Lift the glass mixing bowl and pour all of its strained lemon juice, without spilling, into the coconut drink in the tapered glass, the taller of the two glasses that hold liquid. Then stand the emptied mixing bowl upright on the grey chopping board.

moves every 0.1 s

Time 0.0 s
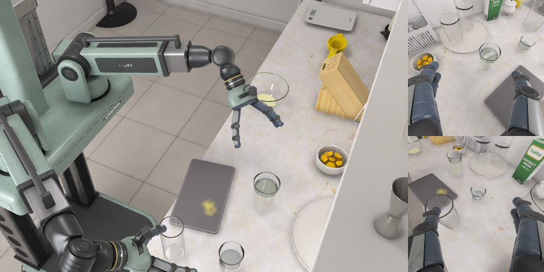C547 R488733371574557537550491414126t500425646i512574647m488574647e428700369 L544729466543565438416504446126t500575645i512426646m488426646e493694509

R500499500 L500499500t500499500i500498499m500498499
Lt500500499i500497499m500497499
Lt500487504
Lt500469508
Lt500469507
Lt500466503
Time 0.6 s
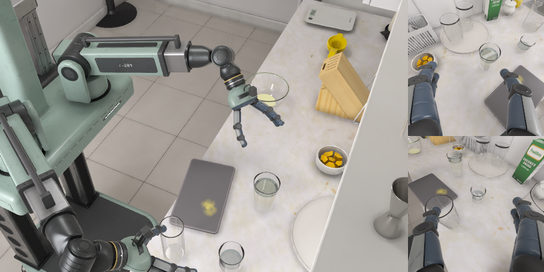C547 R488733371574557537550491414126t500425646i512574647m488574647e428700369 L544729466543565438416504446110t500550652i512423645m488423645e493693509

Lt500466499
Lt500467496
Lt500468492
Lt500475491
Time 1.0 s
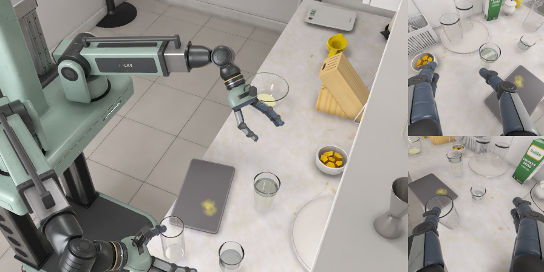C547 R488733371574557537550491414126t500425646i512574647m488574647e428700369 L544729466543565438416504446070t500510649i512423645m488423645e493693509

Lt500482490
Lt500487489
Lt500490488
Lt500491487
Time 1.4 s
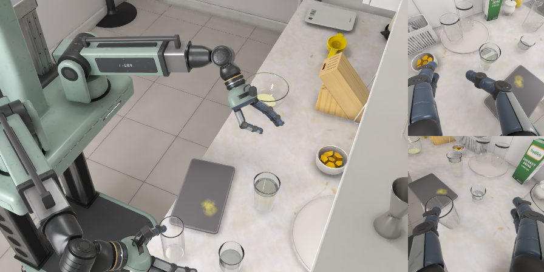C547 R488733371574557537550491414126t500425646i512574647m488574647e428700369 L544729466543565438416504446049t500489636i512423645m488423645e493693509

Lt500493488
L499502508502502499500
L498505520505504497500
L497508535508507494500
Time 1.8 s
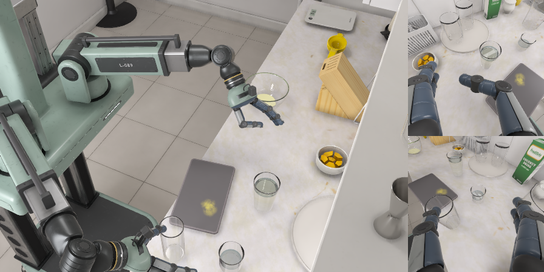C547 R488733371574557537550491414126t500425646i512574647m488574647e428700369 L544730467543566438415505447043t500482625i512423645m488423645e493694511

L496510545510509492500
L496512552512510491500
L496513555514511491500
L495514557514511491500
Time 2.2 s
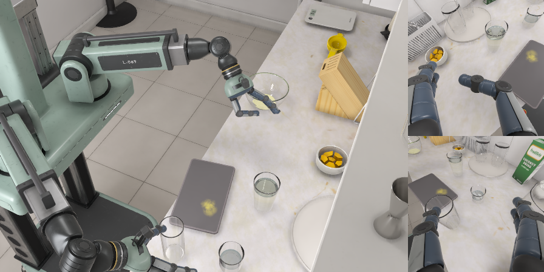C547 R488733371574557537550491414126t500425646i512574647m488574647e428700369 L542734486543570443411521459042t500482624i512423645m488423645e491695522

L495515558515512491500
L495515559515512490500
L495514559515512490500
L495514559514512490500
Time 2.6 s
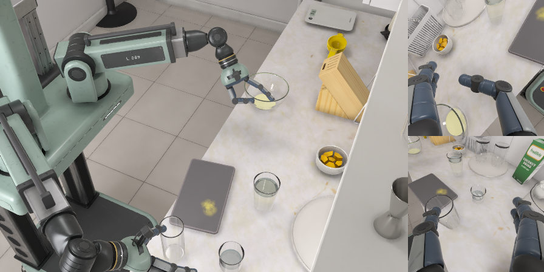C547 R488733371574557537550491414126t500425646i512574647m488574647e428700369 L540740506544574449410537478042t500482624i512423645m488423645e489697535

L494514558514512490500
L495515558515512490500
L494514558515512491500
L495514559515511491500
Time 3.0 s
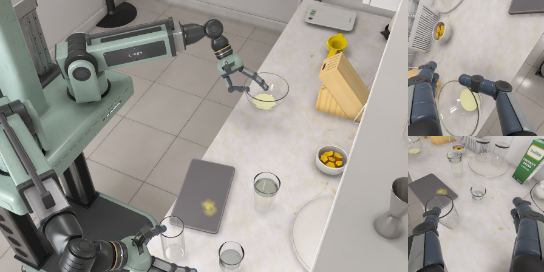C547 R488733371574557537550491414126t500425646i512574647m488574647e428700369 L538745527546577456413550498042t500482624i512423645m488423645e486700548

L495514559515511490500
L495515559515511490500
L495515558515512490500
L495514555514511491500
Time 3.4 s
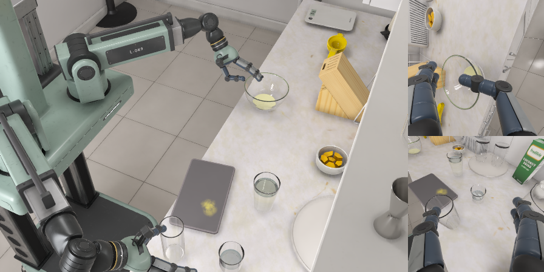C547 R488733371574557537550491414126t500425646i512574647m488574647e428700369 L536750547549579463421558519042t500482624i512423645m488423645e483704560

L495513551513511492500
L495511544511509493500
L496509536509507494500
L497506525506505496500
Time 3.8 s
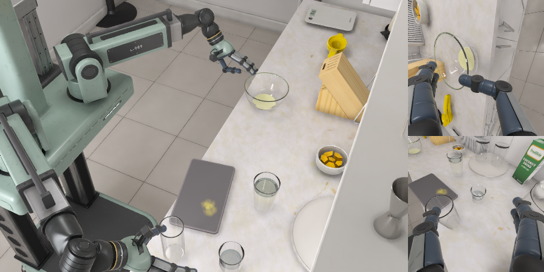C547 R488733371574557537550491414126t500425646i512574647m488574647e428700369 L534755564552579467430561536042t500482624i512423645m488423645e480707571

L499502513504502498500
hold
hold
hold
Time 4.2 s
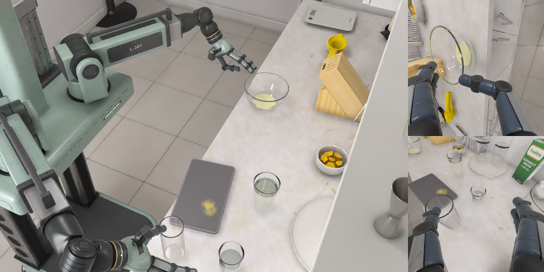C547 R488733371574557537550491414126t500425646i512574647m488574647e428700369 L533755567553579469432561540042t500482624i512423645m488423645e480707573

hold
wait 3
L503508499
L506517498
L511527495
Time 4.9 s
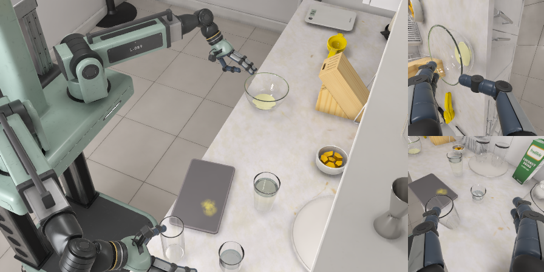C547 R488733371574557537550491414126t500425646i512574647m488574647e428700369 L534758567553579469432561540042t500482624i512423645m488423645e481709573

L514531493
L515531492
L515528492
L513522492
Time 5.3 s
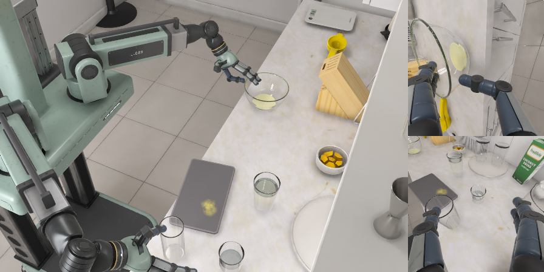C547 R488733371574557537550491414126t500425646i512574647m488574647e428700369 L539767565553579469432561539042t500482624i512423645m488423645e485718571

L511516493
L507509496
hold
L501500499
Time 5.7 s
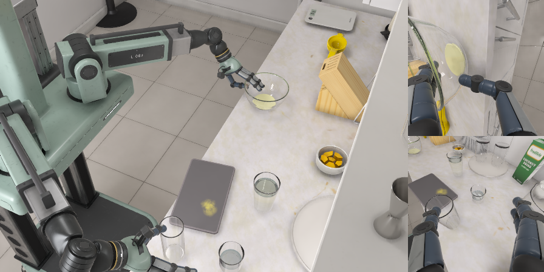C547 R488733371574557537550491414126t500425646i512574647m488574647e428700369 L542773563553579469432561539042t500482624i512423645m488423645e488721570

Lt500501504
Lt500501506
hold
Lt500501501i500504500m500504500
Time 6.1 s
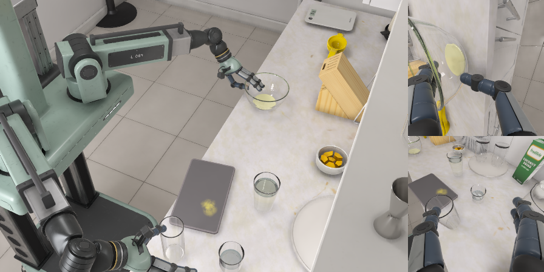C547 R488733371574557537550491414126t500425646i512574647m488574647e428700369 L542773563553579469432561540043t500483628i512423645m488423645e488721570

Lt500502500i500511503m500511503
Lt500504501i500524507m500524507
Lt500498495i500524505m500524505
Lt500497495i500524504m500524504
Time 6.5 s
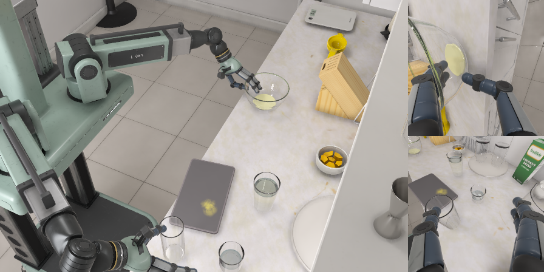C547 R488733371574557537550491414126t500425646i512574647m488574647e428700369 L542773563553579469432561540025t500485628i512443651m488443651e488721570

Li500524501m500524501
Lt500498498i500524499m500524499
Lt500497497i500524498m500524498
Lt500493491i500523496m500523496
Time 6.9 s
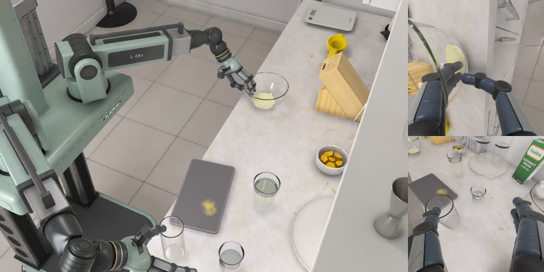C547 R488733371574557537550491414126t500425646i512574647m488574647e428700369 L542773563553579469431561540000t500486628i512469651m488470651e488721570

Lt500493491i500523494m500523494
Lt500493492i500523494m500523494
Lt500492490m500522493
hold
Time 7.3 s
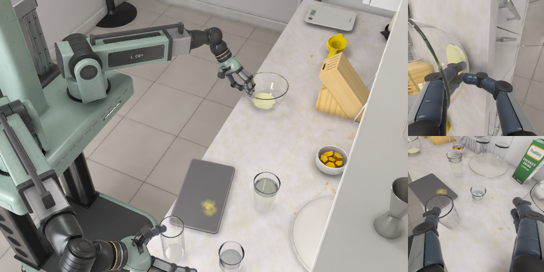C547 R488733371574557537550491414126t500425646i512574647m488574647e428700369 L543773563553579469432561540000t500488628i512474650m488475650e488721570

hold
L499497501
L499492501
L499484500
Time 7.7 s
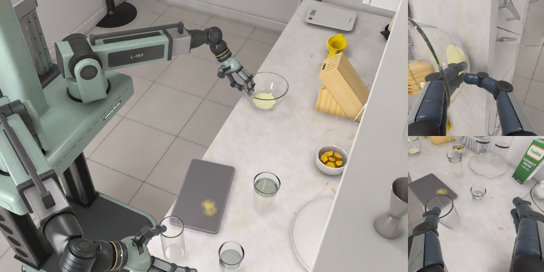C547 R488733371574557537550491414126t500425646i512574647m488574647e428700369 L542772563553579469432561540000t500489628i512475650m488476650e488720570

L500476500t500492492
L500472499t500488489
L500472500t500485486
L500480500t500481481
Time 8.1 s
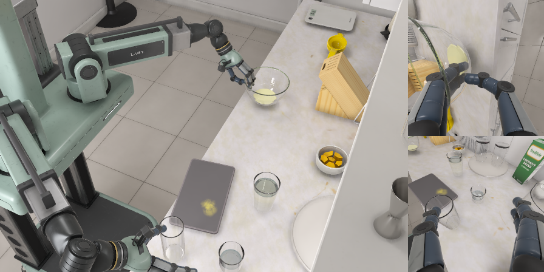C547 R488733371574557537550491414126t500425646i512574647m488574647e428700369 L542764563552580470431560540000t500490627i512477650m488478649e488714570

hold
Lt500481481
hold
L499498500499500498500
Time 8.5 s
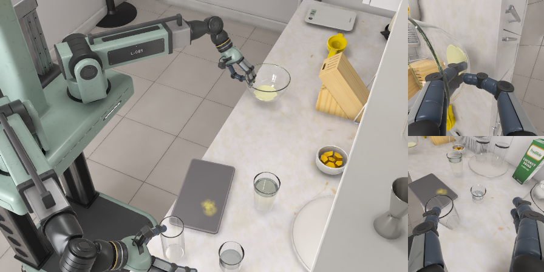C547 R488733371574557537550491414126t500425646i512574647m488574647e428700369 L542762563552580470431560540000t500488627i512475650m488476650e488712570

hold
hold
L501494492502503499500
L503490483504506499500
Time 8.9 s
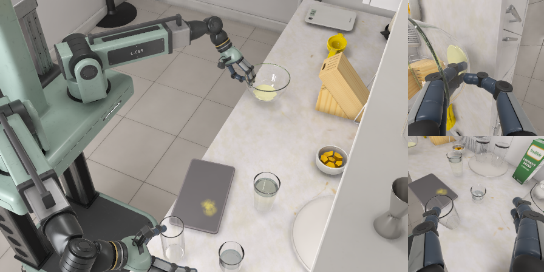C547 R488733371574557537550491414126t500425646i512574647m488574647e428700369 L542761563553579470432561540000t500489628i512475650m488476649e488712570

L505485472507509500500
L506481466509511500500
L507478460511513500500
L508476456513514500500
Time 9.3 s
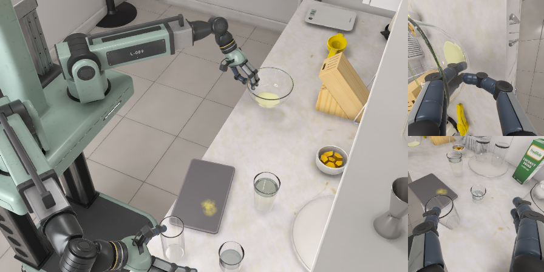C547 R488733371574557537550491414126t500425646i512574647m488574647e428700369 L545756552548583472437555555000t500488628i512474650m488475650e492706560

L509474452514516500500
L510472450514516500500
L510472449514517500500
L509472449514516500500
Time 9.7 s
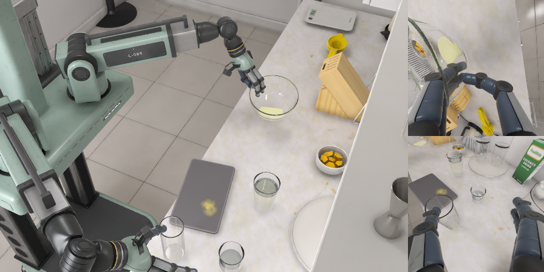C547 R488733371574557537550491414126t500425646i512574647m488574647e428700369 L548749537543588478447544572000t500487627i512474650m488475650e498697544

L509473449514517500500
L509472449514516500500
L509473449514517501500
L509472449514516501500
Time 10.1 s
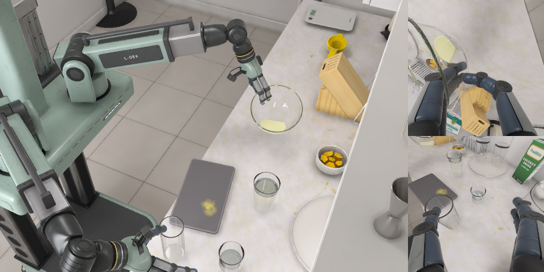C547 R488733371574557537550491414126t500425646i512574647m488574647e428700369 L551739518537592488465526590000t500488628i512474650m488475650e504688525

L509473449514517501500
L509473449514516501500
L509473449514517501500
L509473450514516500500
